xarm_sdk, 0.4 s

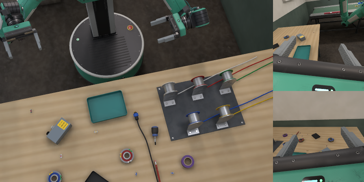R 489 -390 400, 99 13 -7, 14 -99 9, 110. L 496 183 327, 2 -99 -14, -96 2 -28, 110. Base. Camera 1184 -121 1519, -34 11 -93, 26 96 2
right.set_servo_cartesian([488.5, -390.3, 399.5, 127.9, -83.4, 59.8])
right.set_gripper_position(850)
left.set_servo_cartesian([496.0, 182.7, 327.4, -116.3, -71.6, -153.7])
left.set_gripper_position(850)
base.move(0.0, 0.0, 0.0)

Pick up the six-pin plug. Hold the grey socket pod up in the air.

right.set_servo_cartesian([486.7, -393.0, 399.5, 127.9, -83.4, 59.8])
left.set_servo_cartesian([494.2, 180.2, 328.7, -116.3, -71.6, -153.7])
base.move(7.6, 8.7, 0.0)
